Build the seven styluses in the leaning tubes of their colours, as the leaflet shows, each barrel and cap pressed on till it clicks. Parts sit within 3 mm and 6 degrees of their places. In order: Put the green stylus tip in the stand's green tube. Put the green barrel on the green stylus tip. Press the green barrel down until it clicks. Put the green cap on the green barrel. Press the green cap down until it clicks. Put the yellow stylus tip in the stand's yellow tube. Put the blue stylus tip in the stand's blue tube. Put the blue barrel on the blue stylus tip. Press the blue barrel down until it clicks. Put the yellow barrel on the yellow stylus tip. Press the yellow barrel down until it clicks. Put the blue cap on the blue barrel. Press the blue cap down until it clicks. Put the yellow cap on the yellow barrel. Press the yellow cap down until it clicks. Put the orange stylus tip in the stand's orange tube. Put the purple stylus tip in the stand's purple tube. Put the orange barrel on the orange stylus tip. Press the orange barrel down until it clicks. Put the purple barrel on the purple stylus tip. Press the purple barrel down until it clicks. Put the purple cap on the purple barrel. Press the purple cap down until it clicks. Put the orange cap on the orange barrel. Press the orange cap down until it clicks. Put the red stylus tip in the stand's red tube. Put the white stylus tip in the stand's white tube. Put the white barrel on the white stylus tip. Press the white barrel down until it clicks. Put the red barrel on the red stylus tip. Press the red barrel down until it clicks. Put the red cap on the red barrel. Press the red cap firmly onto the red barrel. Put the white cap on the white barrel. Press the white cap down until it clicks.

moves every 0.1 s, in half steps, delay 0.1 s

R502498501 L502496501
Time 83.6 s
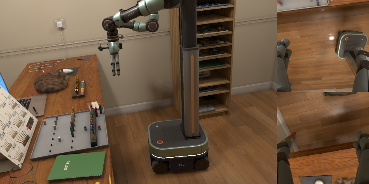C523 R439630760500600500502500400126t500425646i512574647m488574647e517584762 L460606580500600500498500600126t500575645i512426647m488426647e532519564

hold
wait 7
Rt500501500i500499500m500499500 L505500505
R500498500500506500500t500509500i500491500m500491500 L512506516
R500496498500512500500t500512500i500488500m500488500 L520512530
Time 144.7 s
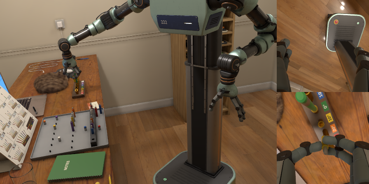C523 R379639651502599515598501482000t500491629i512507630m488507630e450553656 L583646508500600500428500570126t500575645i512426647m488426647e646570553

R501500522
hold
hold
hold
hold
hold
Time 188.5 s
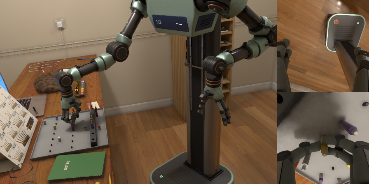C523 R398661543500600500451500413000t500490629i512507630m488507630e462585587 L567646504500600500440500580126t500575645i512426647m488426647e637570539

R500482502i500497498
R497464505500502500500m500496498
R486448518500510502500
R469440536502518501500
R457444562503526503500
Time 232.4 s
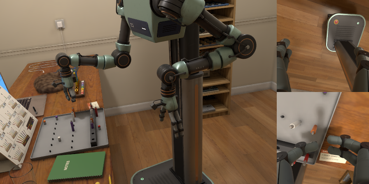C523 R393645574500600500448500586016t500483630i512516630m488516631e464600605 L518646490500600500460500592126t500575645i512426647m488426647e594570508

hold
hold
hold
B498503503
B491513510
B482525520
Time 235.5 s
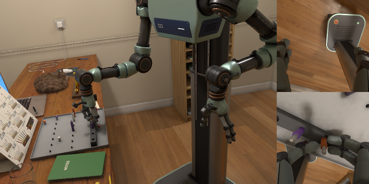C523 R425658535500600500435500576016t500483630i512516630m488516631e492600578 L563646474500600500445500584126t500575645i512426647m488426647e634570504

R500500500t500505500i500496500m500496500
Rt500506500i500495500m500495500
Ri500495500m500495500
Rt500504500i500495500m500495500
Rt500503500i500495500m500495500
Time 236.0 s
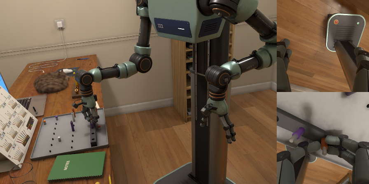C523 R425658534500600500435500576007t500488630i512512631m488512631e492600578 L563646474500600500445500584126t500575645i512426647m488426647e634570504

Rt500503500i500495500m500495500
R500498502t500498500i500495500m500499500
Rt500501498i500499499m500499499
Rt500503497i500499498m500498498
Rt500505497m500497498
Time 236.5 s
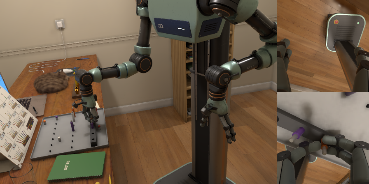C523 R425658535500600500435500576002t500488630i512507631m488509631e492600578 L563646474500600500445500584126t500575645i512426647m488426647e634570504

Rt500503498m500498498
Rt500503499i500498499m500497499
hold
Rm500497499
hold
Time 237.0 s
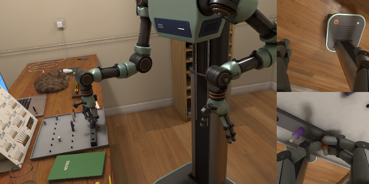C523 R425658535500600500435500576001t500490629i512508630m488509631e492600578 L563646474500600500445500584126t500575645i512426647m488426647e634570504

R502496500i500497499
R502480500t500503498
R500462502
R495448512502498500500m500496498
R488442526504494501500
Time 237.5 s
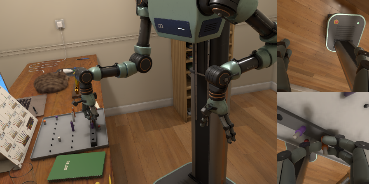C523 R425654535500600500435500576000t500490629i512507630m488508631e492600578 L563646474500600500445500584126t500575645i512426647m488426647e634570504

R473450552504488501500t500504498
R459462580507484503500
R453474595509482502500
R452482602511482502500
R454488601511482502500
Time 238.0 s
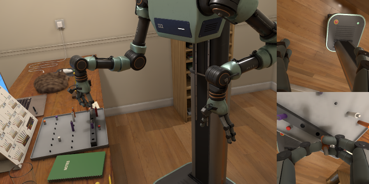C523 R417642550498600505427495568000t500491629i512507630m488508630e483598591 L563646474500600500445500584126t500575645i512426647m488426647e634570504

R456492601511480502500i500497498
R458492600511480502500
R458494600513480501500
R460496602512480499500
R461496604512480499500
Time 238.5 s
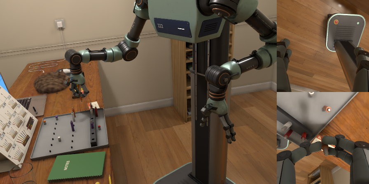C523 R404640578495599515416488552000t500491629i512507630m488508630e474590613 L563646474500600500445500584126t500575645i512426647m488426647e634570504

R459496606513480501500
R461498604513480501500
R464498601512480499500
R465498603512480499500
R467500604512480499500
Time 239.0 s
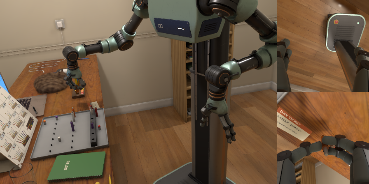C523 R393640607492597525407483534000t500491629i512507630m488508630e468578628 L563646474500600500445500584126t500575645i512426647m488426647e634570504

R467500604510482498500
R468498600510484498500
R473498595510486500500
R482498572508488500500
R489498548506492499500
